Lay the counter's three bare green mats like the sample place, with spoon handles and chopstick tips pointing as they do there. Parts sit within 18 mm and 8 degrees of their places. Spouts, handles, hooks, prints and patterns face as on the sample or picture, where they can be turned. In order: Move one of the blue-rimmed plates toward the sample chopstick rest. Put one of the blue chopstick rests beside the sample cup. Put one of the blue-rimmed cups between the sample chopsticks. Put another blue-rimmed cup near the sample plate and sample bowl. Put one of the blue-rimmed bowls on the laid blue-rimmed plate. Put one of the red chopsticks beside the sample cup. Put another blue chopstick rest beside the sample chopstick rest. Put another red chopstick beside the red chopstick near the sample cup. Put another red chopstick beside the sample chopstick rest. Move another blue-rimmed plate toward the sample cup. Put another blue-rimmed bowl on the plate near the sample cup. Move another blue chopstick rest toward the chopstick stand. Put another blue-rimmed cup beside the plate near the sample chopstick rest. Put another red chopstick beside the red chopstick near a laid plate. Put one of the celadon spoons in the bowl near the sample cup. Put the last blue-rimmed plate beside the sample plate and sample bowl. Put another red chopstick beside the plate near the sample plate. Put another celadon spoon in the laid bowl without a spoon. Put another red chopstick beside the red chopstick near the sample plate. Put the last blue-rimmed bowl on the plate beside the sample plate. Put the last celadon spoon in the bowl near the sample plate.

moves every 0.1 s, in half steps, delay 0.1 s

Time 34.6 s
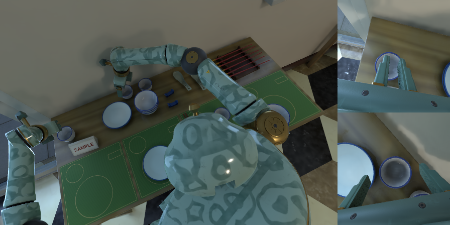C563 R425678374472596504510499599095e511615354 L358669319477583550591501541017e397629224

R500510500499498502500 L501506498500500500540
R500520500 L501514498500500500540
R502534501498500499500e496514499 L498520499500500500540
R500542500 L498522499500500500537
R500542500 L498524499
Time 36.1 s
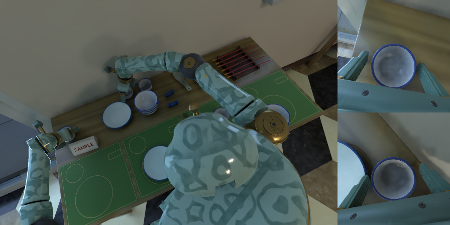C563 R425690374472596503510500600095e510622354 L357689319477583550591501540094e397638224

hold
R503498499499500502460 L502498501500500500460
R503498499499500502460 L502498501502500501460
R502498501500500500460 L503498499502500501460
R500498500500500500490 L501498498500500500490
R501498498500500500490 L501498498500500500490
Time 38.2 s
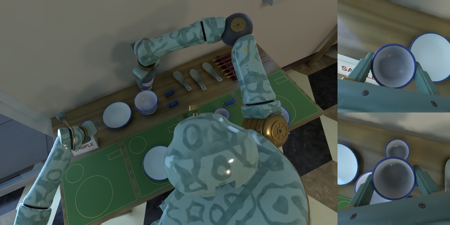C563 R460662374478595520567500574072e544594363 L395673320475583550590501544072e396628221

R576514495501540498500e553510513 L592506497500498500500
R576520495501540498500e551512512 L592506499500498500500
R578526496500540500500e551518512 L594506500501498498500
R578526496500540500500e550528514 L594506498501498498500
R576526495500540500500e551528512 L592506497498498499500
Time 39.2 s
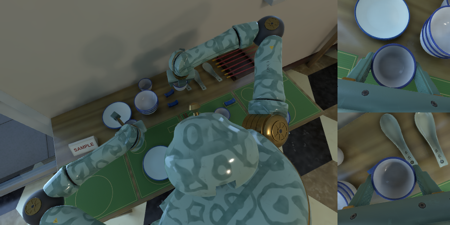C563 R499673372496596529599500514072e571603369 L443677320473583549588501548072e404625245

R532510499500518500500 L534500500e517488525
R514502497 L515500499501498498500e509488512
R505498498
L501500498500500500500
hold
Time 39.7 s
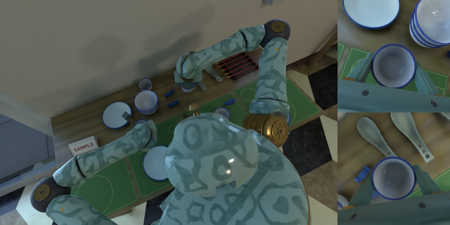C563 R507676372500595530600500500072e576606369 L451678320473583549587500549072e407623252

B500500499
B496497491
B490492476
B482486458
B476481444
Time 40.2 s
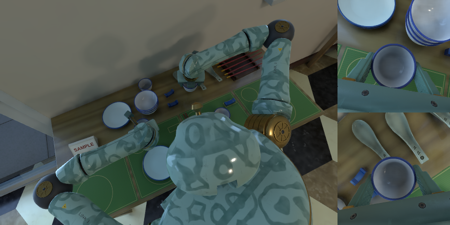C563 R512676373502595530600499497072e582606367 L455678323475583550589500546072e410623255

B472479435
B471478431
B471479433
B474481439
R501498498500502500500 B479484451
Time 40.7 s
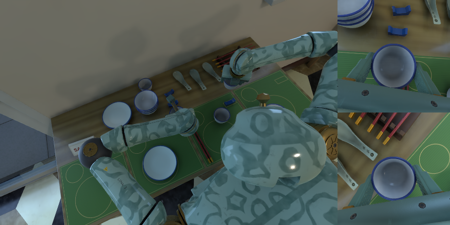C563 R563676372508596529597500474072e630606351 L496678336486583554597500524072e437623281

B487489467
B494495485
hold
hold
hold
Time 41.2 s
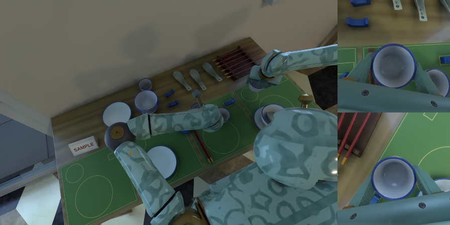C563 R586676368511596527593500464072e650606340 L516678339492583555599500514072e451623290

hold
hold
hold
R498520499 L496514499499498502500
R496542499 L496528501e505504504
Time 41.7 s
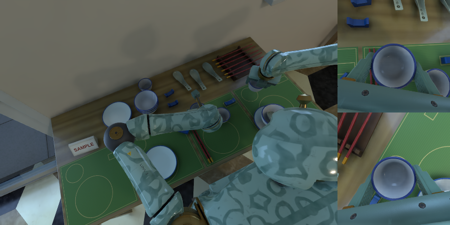C563 R586676368511596527593500464072e650606340 L515678339492583555599500514072e450623290

R496556499 L496542501499498502500e507502505
R498554499499498502500 L498546499e507508505
R501540498 L499536497e505510504
R501524498 L499522497e503504503
L501508498
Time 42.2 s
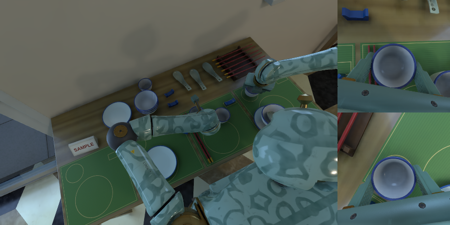C563 R585688368510596527593500464072e648612343 L514688339490583555599502516072e452625291

hold
hold
hold
R500500500500500500518 L499500497498500499518
hold
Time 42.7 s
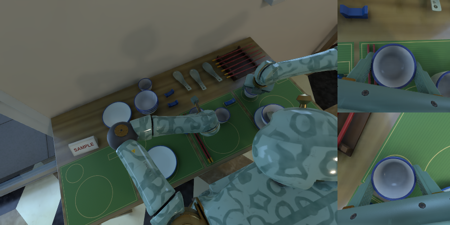C563 R585689368510596527593500464073e648612343 L514689339490583555599502515072e452625292

hold
R501498498 L500498500
hold
R501492498 L500494500
R500486500 L500488500
R499470502502502501500 L500478500
R500458506501504503500 L497466501499500502500
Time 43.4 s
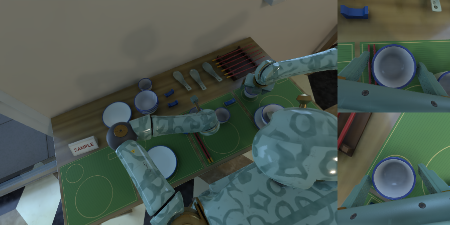C563 R585688368510596527593500464090e648612343 L514688339490584554599502516090e452625291

R498448523499510504500 L486454503494500504500
R497452544497518508500 L473446510490498505500
R494466564498526512500 L455450518483496507500
R492480576498532516500 L442456526475496510500
R493488580498534516500 L432460529470496513500
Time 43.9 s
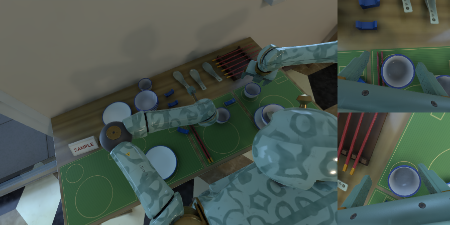C563 R584677377508596525588505453090e648608342 L509677341487587548598506517090e450617289

R494492583498534516500 L428464529470496513500
R493494585498536516500 L425468531468494512500
R493496585498536516500 L425470531468494512500
R492494586498536516500 L425468532468494512500
R492494582498534516500 L425470531470496513500
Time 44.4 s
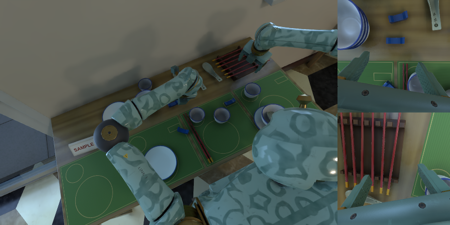C563 R582676399501598521567514427090e641610346 L490668349476595521596520517090e451608287

R493496580498534516500 L430472528472496513500
R495498575499532515500 L436474526474496512500
R495498556500524513500 L453480519480498508500
R496498535502514507500 L471486511489498507500
R498496516501506503500
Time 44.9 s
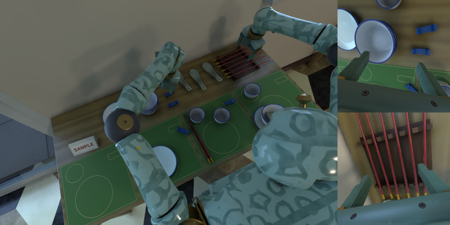C563 R580675418494598518542519411090e629613351 L473661355468595496594532514090e460602291

L496496501499500502500
hold
L501500498
R503500499502500501460 L503502499500500500460
R502506501502500501460 L501506498500500500460
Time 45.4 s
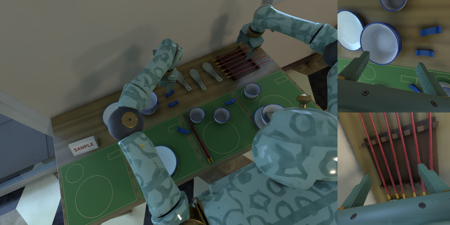C563 R580675420493598519540520410090e627614352 L471660356467594494593534514090e462602292

R502514501500500500460 L501514498500500500460
R500522500500500500467 L501520496500500500466
R500526500 L499526496
R500532500e500510500 L498530495
R500538500e497514503 L495536496
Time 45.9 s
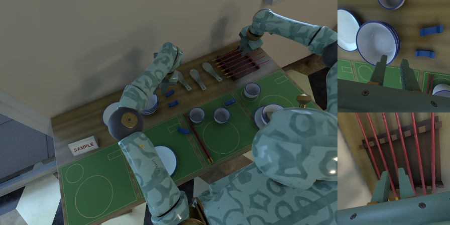C563 R580679421493598520540521411018e628616352 L471665356467594494593534514026e461604293

R498546506e492520504 L491542497
R497552509e487528506 L486546497
R497542509e488522504 L488536498
R499526504 L492522497
R500510500
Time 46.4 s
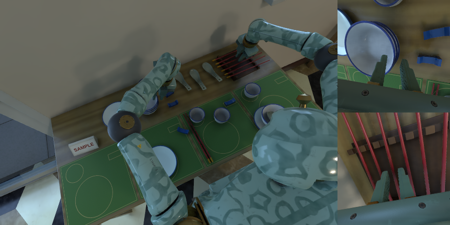C563 R579691422493598519540521411018e625621354 L468676355467594494593534514026e458610293

L499502497
hold
hold
R501498498500498500482 L501498498500500500474
hold
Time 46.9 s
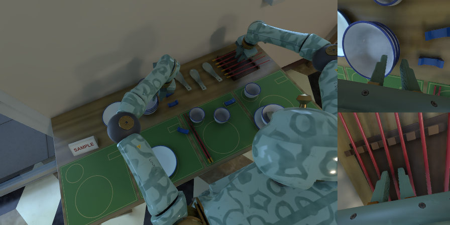C563 R579693422493598520540521411018e625622354 L468677355467594494593534514026e458611293

hold
hold
hold
hold
hold
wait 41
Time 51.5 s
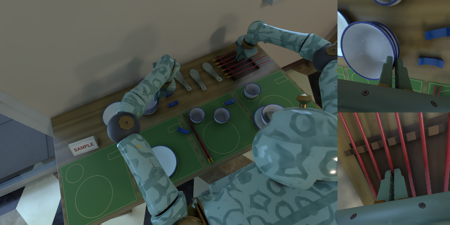C563 R579693422493598519540521411005e625622354 L468677355467594494593534514007e458611293

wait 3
R500494500 L501494498
R501486498 L501490498
R499470491500498500500 L501480498
R499460480500492500500 L501468498
R493460461501482498500 L501452498
R491466443499472496500 L502442494
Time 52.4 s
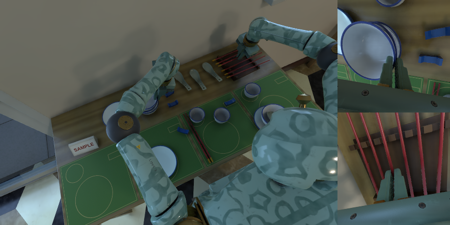C563 R579687420492598519544521413005e627620353 L468672355467594494593534514007e458609292

R486476431498466495500 L504442482499494502500
R486482425498464495500 L505448468499488502500
R485488422498462493500 L507464450500482500500
R486488421498460493500e526482486 L510480436500478500500
R484488420498460493500 L512492426499472502500
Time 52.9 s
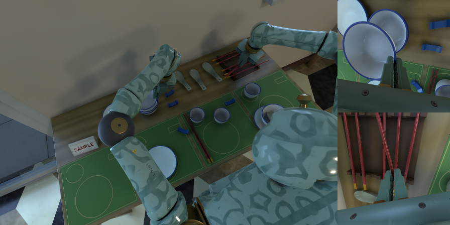C563 R575682402492598516570517431005e636615349 L470661347468594491591533523004e457601288

R486488421498462495500 L514500420499470502500
R485488422498462495500 L514508418500470500500
R485488422498460493500 L513514417500470500500
R484490420496460492500 L513520417498470499500
R485492422496462492500 L514522418498472499500
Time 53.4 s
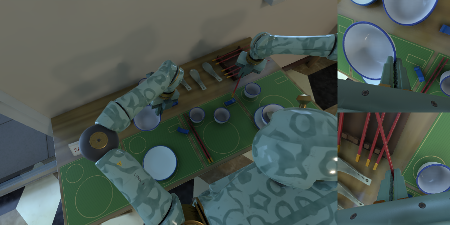C563 R572679382492599513590513459005e642612346 L473663327471594483582534546004e447600279

R485496422498462495500 L514524418498470499500
R486500421498462495500 L514524418499470502500
R485508422498462493500 L514524418499470502500
R485516422498462493500 L514524420498472499500
R483522422498462493500 L511530427498474499500
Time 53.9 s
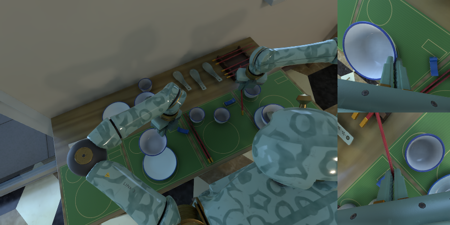C563 R568679362494599509599507492005e642610346 L477669306476594476567534566004e438606272

R485526422498460495500 L510534438498476499500
R485526424498462495500 L508536454498484499500
R486526425498462495500 L506538470500490500500
R486530431498466495500 L504534484499494502500
R491536443499472496500 L503526492
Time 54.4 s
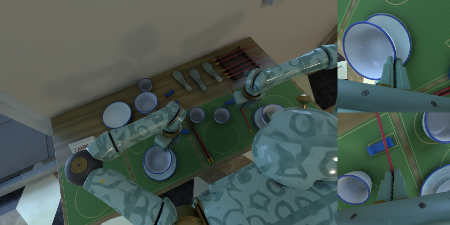C563 R565686342497600506596502526005e637611348 L480679294481594473556533576004e432614267

R495540462499482497500 L503514499
R497538480500492500500 L500506500
R498528493500496500500 L500502500
R501516498
R501506498
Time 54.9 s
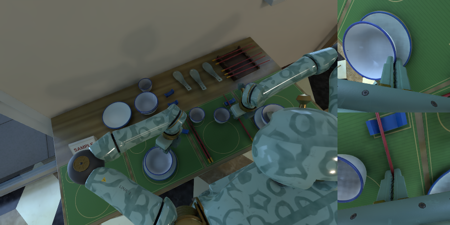C563 R563695335498600505593500538005e631616351 L480682294480594472556534576004e432617268

hold
hold
R500500500500500500510 L501498498500500500522
R500500500500500500508
hold
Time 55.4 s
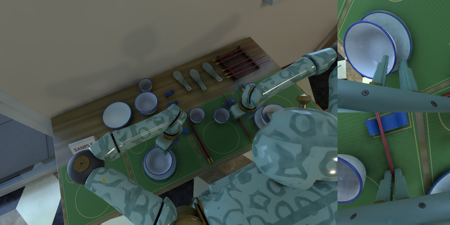C563 R563695335498600505593500538014e631617352 L480682294481594472556534576026e432617268

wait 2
R501496498 L500498500
R501492498 L502494501
R500480500500502500500 L503486503
R500466500 L506478506
R492450499500506500500 L511474517503496497500
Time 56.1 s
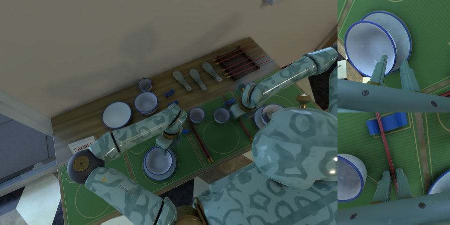C563 R563694335498600505593500537013e631616351 L480681294480594472556534576026e432616268

R482434498498512499500 L518476528508492494500
R469430497498522499500 L525488543513488492500
R460438498496530501500 L533504556518482492500
R453452500496534501500 L537518564521480488500
R451462500496534501500 L538526567524480487500
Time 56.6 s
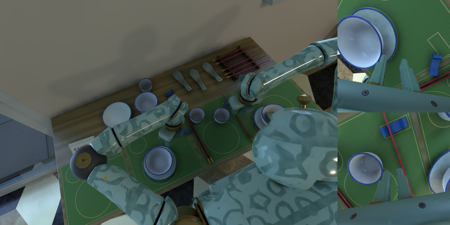C563 R557678335498600504597501523013e626604349 L485677303487597479550525583026e435616272

R452470498496534499500 L537528564523480489500
R456474499496534499500 L536528560521480488500
R464478500497528501500 L528524546516484491500
R475484499499518502500 L519516530513490494500
R487492500499508502500 L511508517
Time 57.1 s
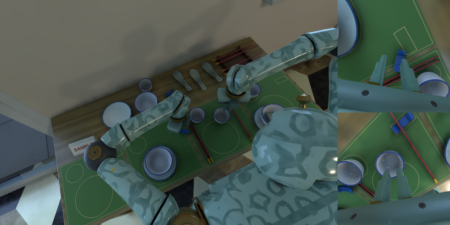C563 R545671335500600501600500493013e614595347 L494684319498600495537505593026e437625278

R496496499 L504502506503498499500
hold
R501498498500500500500
R501500498500500500540
R500504500500500500540 L501504498
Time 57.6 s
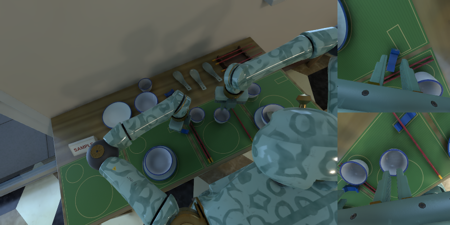C563 R544670335499600500599501489013e613595347 L495685322499600498534502594026e438627278

R502510501500500500540 L500512500503500499500
R501514498500500500540 L500524500
R501520498501500498530 L500534500
R501522498 L500536500
R501524498 L500532500
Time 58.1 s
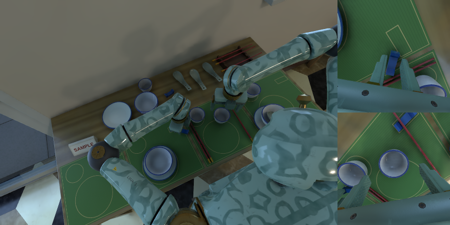C563 R544673335500600500599500490094e612596348 L495690322500600499534501594026e437630278

R501530498 L501522498
R501540498 L501512498
R501550498 L500506500
R501554498
R501546498
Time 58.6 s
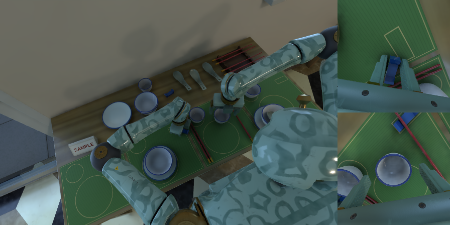C563 R544682335501600500599499489094e610601350 L495696322500600499534501594026e438633278

R501530498
R500514500
hold
hold
R501498498500500500460 L501498498500500500474
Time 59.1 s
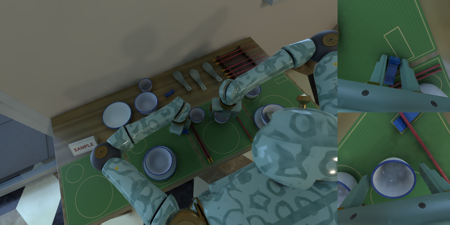C563 R544690335500600500599500490094e608606352 L495696322500600499534501594026e438633278

R501498498500500500460
R501498498500500500460
R500498500500500500490
R500498500500500500490
R501496498500500500490 L500496500
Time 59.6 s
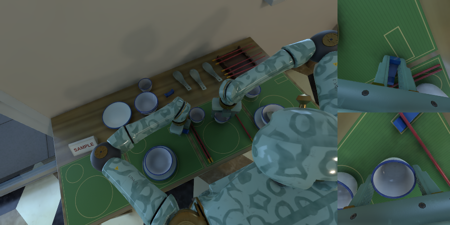C563 R544690335501600500599500490070e608606352 L495696322500600499534501594017e438633278

R501494498 L500490500
R501486504 L503484499500504500500
R502478511 L505478498500510500500
R503472522 L510476497500520500500
R503472533 L514478497500530500500
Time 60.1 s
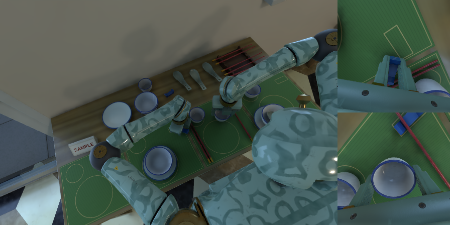C563 R544687336501600500599500490070e609604351 L495692322500600499539501592017e438631278

R502476537 L516484497500536500500
R503484529 L516488497502536501500
R502492518 L514492497500530500500
L510494497500520500500
L505496498500510500500
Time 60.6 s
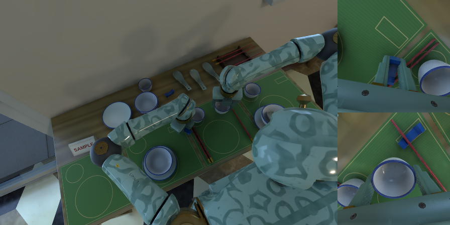C563 R544682344501600500599499490070e613603351 L499689321499600499564501577017e440628280

hold
L501498498500502500500
hold
hold
R501502498 L500502500
R501516498 L502516501
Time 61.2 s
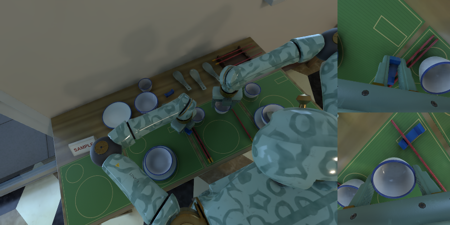C563 R544683344501600500599499490070e613603351 L499689321499600499566501575017e440627281

R500530500 L502530501499498502500
R500532500 L502534501
R501524498501498503500 L500526500
R499512497 L501512498
R501504498500500500500
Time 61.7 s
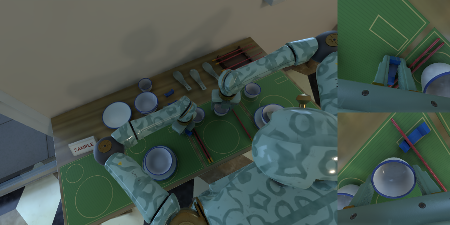C563 R544689344500600500600500490070e612607352 L499695322498600499566502575017e441631282

L501500498
hold
R501498498500500500520 L501500498502500501510
L501500498502500501507
hold
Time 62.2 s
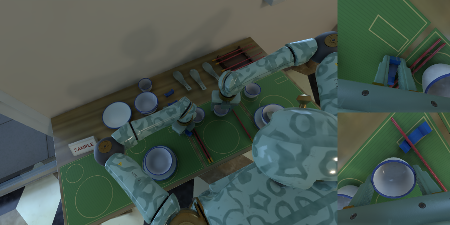C563 R544690343500600500599500490085e612608352 L499696321499600499566501575022e441631282

R500498500 L500498500
hold
R500494500 L500496500
R500486500 L500492500
R501472503 L501486498
R506460508501504503500 L501480498
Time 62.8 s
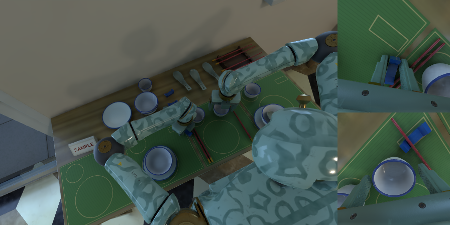C563 R544688344500600500600500490090e612607352 L499695321498600500566501575024e440631282

R513454528502512505500 L499470504
R524456551504518506500 L496462511
R533468573507526509500 L492460523501504503500
R539482588509532512500 L489462536505506504500
R543490594509534512500 L485466554506508506500
